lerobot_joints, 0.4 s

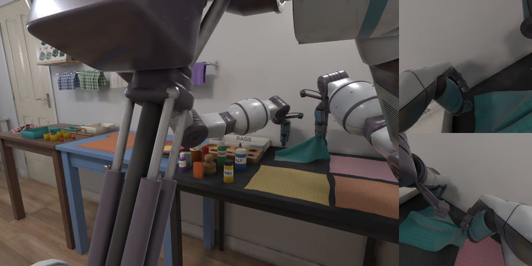R joints 59 24 -25 95 20 -82 25, 839 -201 910, 4 -1 -100, 100 0 4, 0, tips 22 51 152, 31 68 154, 6 64 153. L joints 69 5 -44 68 2 -61 44, 947 -43 837, 23 -1 -97, -97 -1 -23, 26, tips 21 -35 153, 30 -81 155, 6 -81 154. Torso joints 482. Base. Camera -241 -165 1120, 86 46 -21, 47 -88 -1
{"right_j1.pos": 58.9, "right_j2.pos": 24.0, "right_j3.pos": -24.9, "right_j4.pos": 95.2, "right_j5.pos": 20.0, "right_j6.pos": -82.2, "right_j7.pos": 25.1, "right_grip.pos": 0, "right_thumb_x.pos": 21.8, "right_thumb_y.pos": 50.9, "right_thumb_z.pos": 152.1, "right_index_x.pos": 31.1, "right_index_y.pos": 68.0, "right_index_z.pos": 154.1, "right_middle_x.pos": 6.1, "right_middle_y.pos": 63.6, "right_middle_z.pos": 152.8, "left_j1.pos": 69.0, "left_j2.pos": 5.5, "left_j3.pos": -43.7, "left_j4.pos": 67.8, "left_j5.pos": 1.7, "left_j6.pos": -61.2, "left_j7.pos": 43.8, "left_grip.pos": 22, "left_thumb_x.pos": 21.4, "left_thumb_y.pos": -34.7, "left_thumb_z.pos": 153.3, "left_index_x.pos": 30.0, "left_index_y.pos": -81.1, "left_index_z.pos": 154.7, "left_middle_x.pos": 5.8, "left_middle_y.pos": -81.4, "left_middle_z.pos": 154.5, "t1.pos": 481.6, "forward.pos": 0.0, "left.pos": 0.0, "turn_left.pos": 0.0}

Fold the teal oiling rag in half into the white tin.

{"right_j1.pos": 59.0, "right_j2.pos": 24.0, "right_j3.pos": -25.0, "right_j4.pos": 95.2, "right_j5.pos": 20.0, "right_j6.pos": -82.2, "right_j7.pos": 25.1, "right_grip.pos": 0, "right_thumb_x.pos": 25.1, "right_thumb_y.pos": 76.3, "right_thumb_z.pos": 141.1, "right_index_x.pos": 29.2, "right_index_y.pos": 50.1, "right_index_z.pos": 146.1, "right_middle_x.pos": 5.9, "right_middle_y.pos": 59.1, "right_middle_z.pos": 149.6, "left_j1.pos": 68.7, "left_j2.pos": 6.4, "left_j3.pos": -43.4, "left_j4.pos": 73.1, "left_j5.pos": 7.4, "left_j6.pos": -71.2, "left_j7.pos": 41.5, "left_grip.pos": 22, "left_thumb_x.pos": 21.3, "left_thumb_y.pos": -34.1, "left_thumb_z.pos": 153.3, "left_index_x.pos": 29.9, "left_index_y.pos": -80.9, "left_index_z.pos": 154.7, "left_middle_x.pos": 5.9, "left_middle_y.pos": -81.4, "left_middle_z.pos": 154.4, "t1.pos": 481.5, "forward.pos": -0.1, "left.pos": 0.0, "turn_left.pos": 0.0}
